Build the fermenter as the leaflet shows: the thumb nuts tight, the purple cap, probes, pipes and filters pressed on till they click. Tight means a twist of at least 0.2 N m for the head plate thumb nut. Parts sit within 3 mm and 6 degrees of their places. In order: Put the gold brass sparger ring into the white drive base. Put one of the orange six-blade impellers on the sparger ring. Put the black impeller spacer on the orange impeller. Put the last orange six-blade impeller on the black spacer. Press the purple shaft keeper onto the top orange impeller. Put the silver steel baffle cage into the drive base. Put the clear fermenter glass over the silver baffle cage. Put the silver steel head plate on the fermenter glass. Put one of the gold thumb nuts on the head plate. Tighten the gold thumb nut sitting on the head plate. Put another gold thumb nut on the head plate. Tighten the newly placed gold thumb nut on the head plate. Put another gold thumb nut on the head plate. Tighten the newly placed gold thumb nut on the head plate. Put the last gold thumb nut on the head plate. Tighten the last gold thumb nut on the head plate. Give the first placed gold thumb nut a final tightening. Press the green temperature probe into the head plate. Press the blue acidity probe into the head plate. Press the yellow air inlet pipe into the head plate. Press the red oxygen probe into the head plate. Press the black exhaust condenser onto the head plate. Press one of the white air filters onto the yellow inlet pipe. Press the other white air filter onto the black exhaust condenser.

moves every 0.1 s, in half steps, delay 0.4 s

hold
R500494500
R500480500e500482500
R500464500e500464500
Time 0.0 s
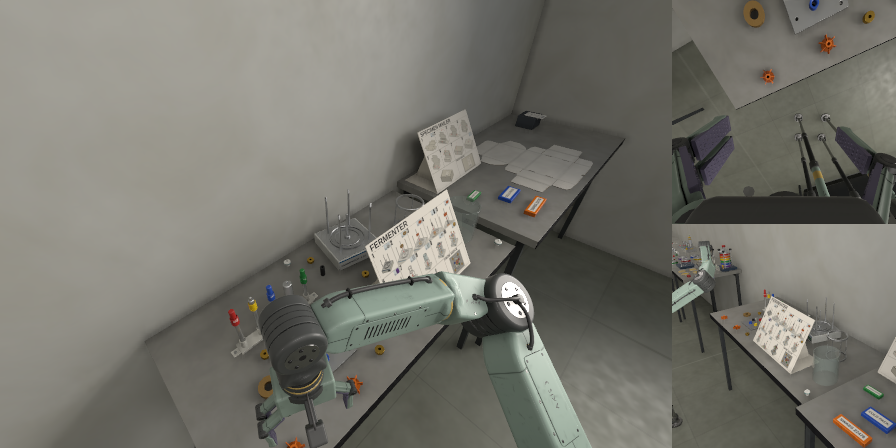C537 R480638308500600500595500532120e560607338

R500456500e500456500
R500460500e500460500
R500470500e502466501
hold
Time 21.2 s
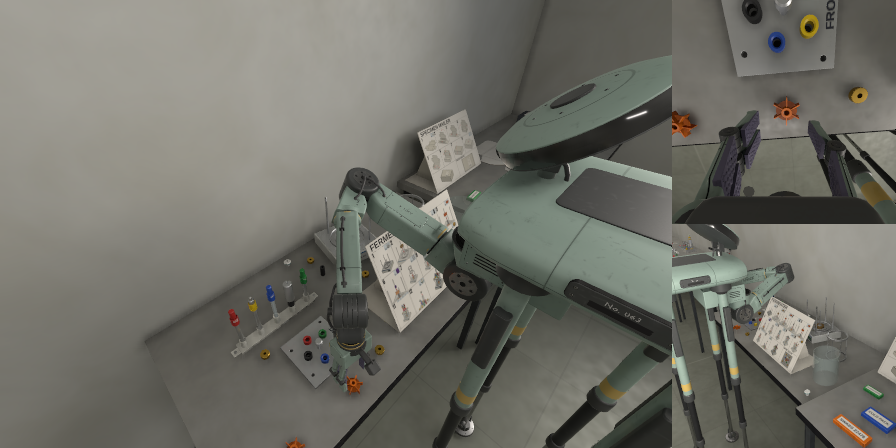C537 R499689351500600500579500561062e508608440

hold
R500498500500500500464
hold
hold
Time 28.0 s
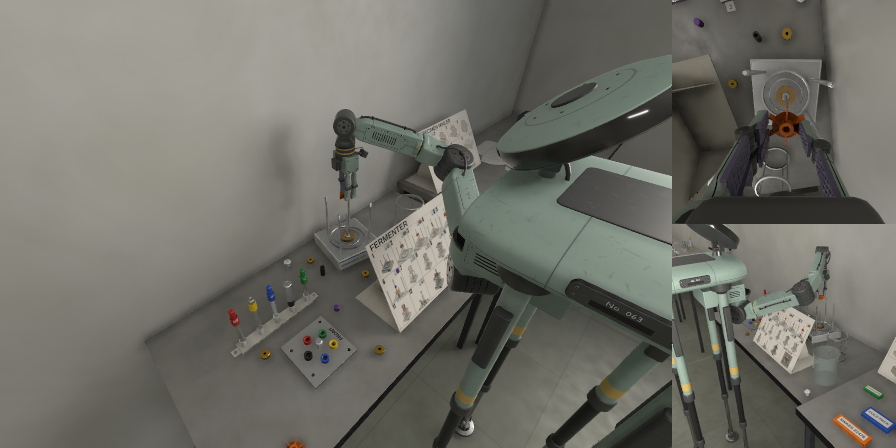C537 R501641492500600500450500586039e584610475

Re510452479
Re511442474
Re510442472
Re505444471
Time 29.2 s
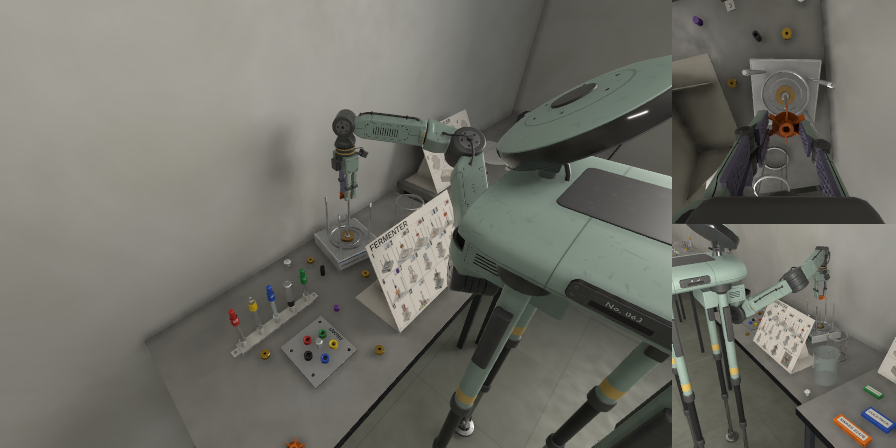C537 R501641491500600500449500586039e587593467

R500558500
R500538500
R500518500
hold
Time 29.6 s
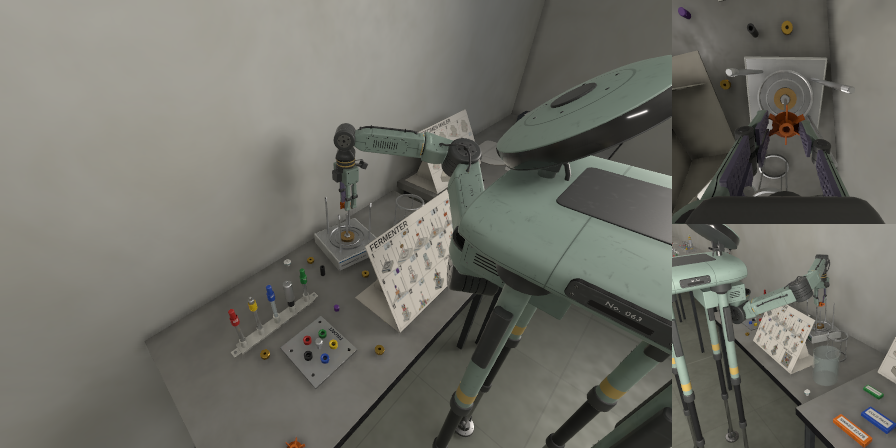C537 R501654492500600500449500586039e588604472

R500500500
hold
R500504500
R500524500
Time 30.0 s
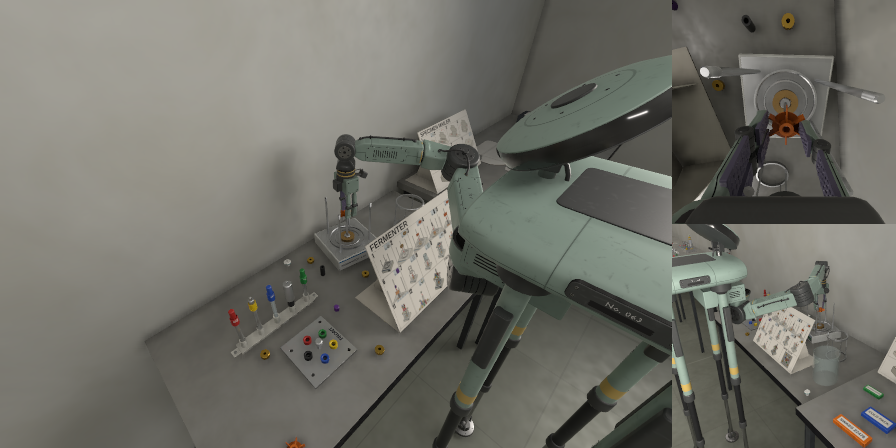C537 R501661492500600500448500586039e589610474

R500546500e506518506
R500566500e507524507
R499578498e504532509
R500574500e504534509
R500560500e503530508
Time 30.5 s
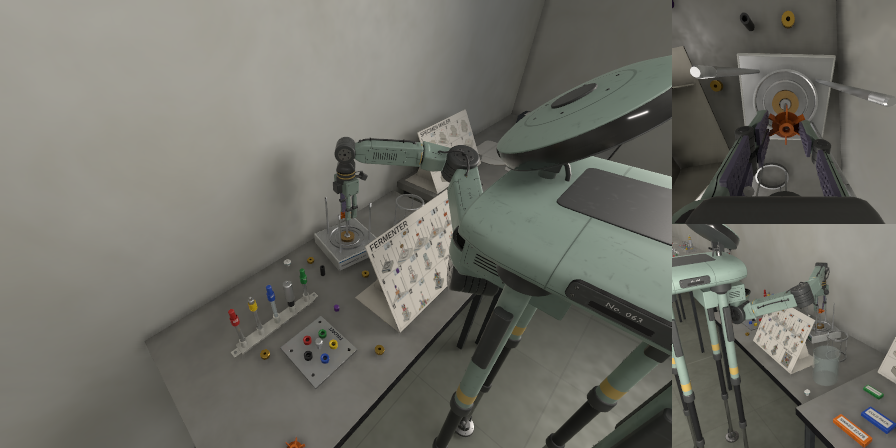C537 R501665492500600500448500586039e589611475

R500540500e503520505
R499526498e499512503
R499514498
hold
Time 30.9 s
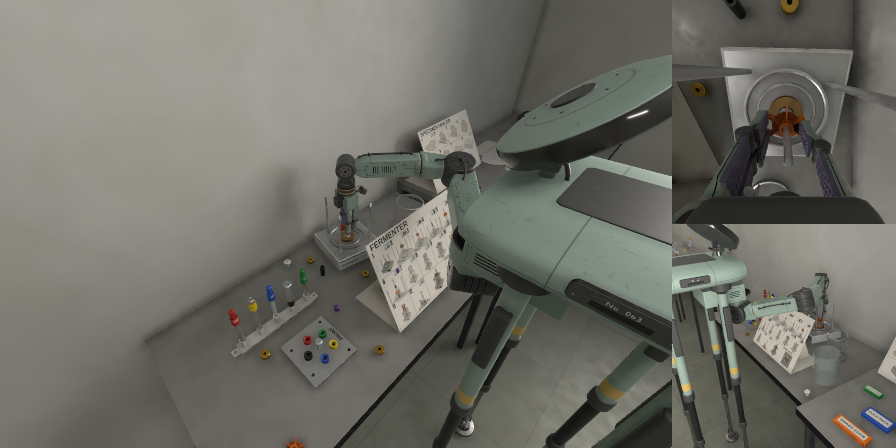C537 R501680492500600500448500586039e590617477

hold
R500502500498500501523
hold
hold
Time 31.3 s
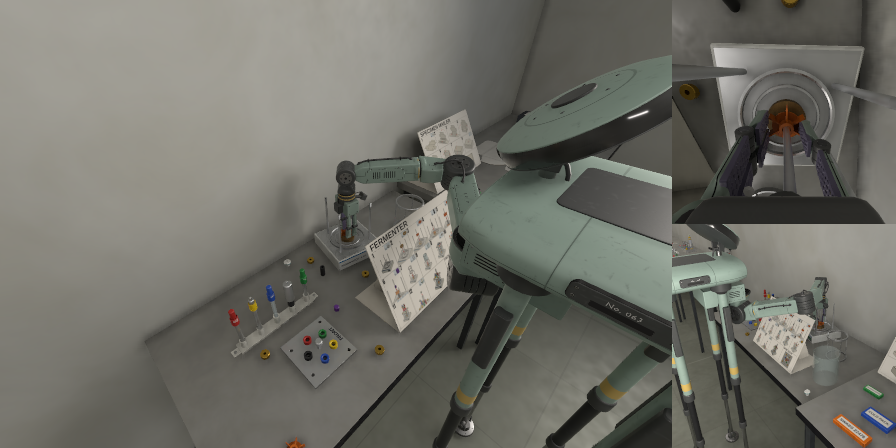C537 R501685492500600501448500586039e590620477

hold
hold
hold
R500490500
R500474500
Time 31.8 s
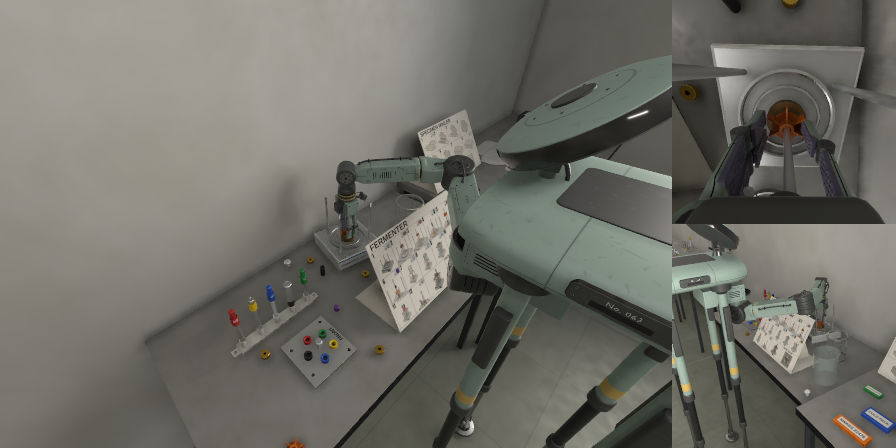C537 R501685492499600500448500586050e590620477

R499448498500502500500
R494420499500504500500e489458490
R492402498500506500500e484448486
R489394498502506499500e481448486
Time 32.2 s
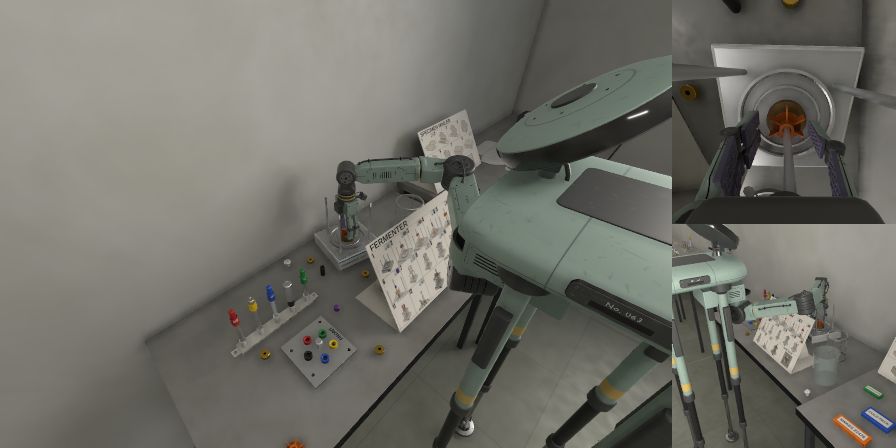C537 R501684492499600500448500586062e590620477

R484392494500508500474e476450485
R479396485499508498500e467450483
R466410470499508498500e459456484
R448428450500510500500e445476493
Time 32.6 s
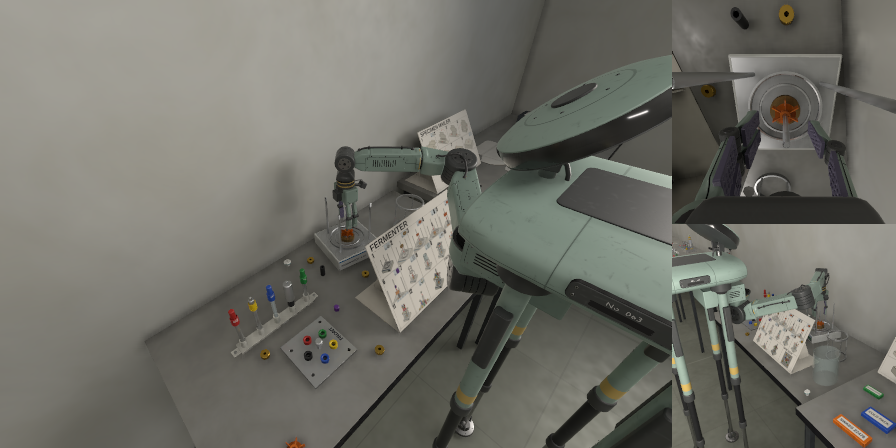C537 R500669491499600500451500587062e589613475

R439464435500510500500e441498500
R434498424500508500500
R441534424500508500500
R454564430500508500500
